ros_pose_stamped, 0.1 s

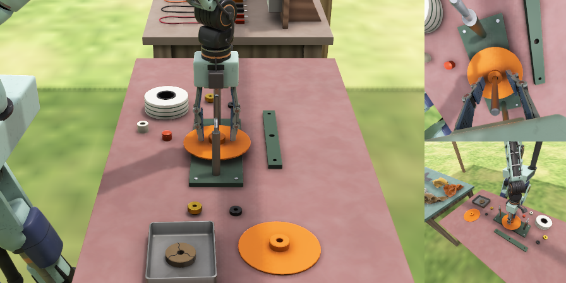R 468 253 58, 1 0 -100, 100 6 1, 60. Base. Camera 570 -1074 805, -7 86 -50, 100 8 -1
pose: {position: {x: 0.4684, y: 0.2535, z: 0.0578}, orientation: {x: 0.685, y: 0.728, z: 0.002, w: 0.003}}
gripper: {position: 0.0595}
base: {forward: 0.0000, left: 0.0000, turn_left: 0.000}

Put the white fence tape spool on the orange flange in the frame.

pose: {position: {x: 0.4684, y: 0.2535, z: 0.0705}, orientation: {x: 0.686, y: 0.728, z: 0.002, w: 0.003}}
gripper: {position: 0.0590}
base: {forward: -0.0001, left: -0.0001, turn_left: 0.000}
